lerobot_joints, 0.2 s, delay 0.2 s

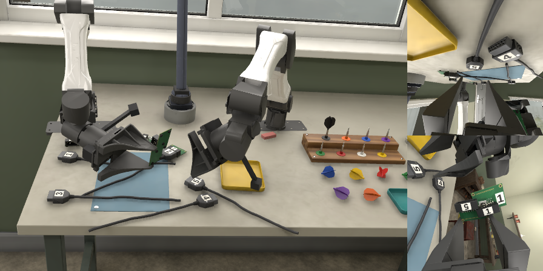R joints 3 10 138 -41 43 84, 447 -128 935, 61 76 -20, 22 9 97, 54. L joints 30 42 68 78 43 -108, 389 3 854, -43 -59 -68, 74 -66 10, 50. Camera 1352 -203 1500, -86 18 -49, 16 98 8
{"right_j1.pos": 2.6, "right_j2.pos": 10.2, "right_j3.pos": 138.5, "right_j4.pos": -41.1, "right_j5.pos": 42.7, "right_j6.pos": 83.6, "right_grip.pos": 72, "left_j1.pos": 29.8, "left_j2.pos": 42.1, "left_j3.pos": 67.5, "left_j4.pos": 77.6, "left_j5.pos": 43.4, "left_j6.pos": -107.5, "left_grip.pos": 67}

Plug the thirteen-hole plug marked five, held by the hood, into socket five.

{"right_j1.pos": 3.0, "right_j2.pos": 20.5, "right_j3.pos": 139.5, "right_j4.pos": -64.6, "right_j5.pos": 43.2, "right_j6.pos": 92.7, "right_grip.pos": 58, "left_j1.pos": 29.8, "left_j2.pos": 42.1, "left_j3.pos": 67.5, "left_j4.pos": 77.6, "left_j5.pos": 43.4, "left_j6.pos": -107.5, "left_grip.pos": 66}
